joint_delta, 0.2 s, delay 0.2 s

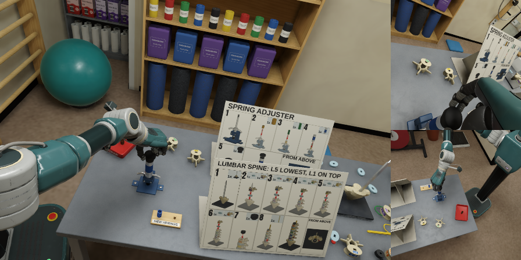R joints 113 52 -125 113 -113 40 -130, 550 -134 177, 0 1 -100, 92 40 0, 32, tips 15 22 124, 24 69 126, 6 69 126, -10 40 66, -22 39 59. Torso joints 667. Base. Camera 426 -710 846, 31 67 -67, 95 -27 16

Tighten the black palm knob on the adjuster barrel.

R440410584520392835999481t504541484i498477493m499481491r500500495l501500496 T499 B500500500
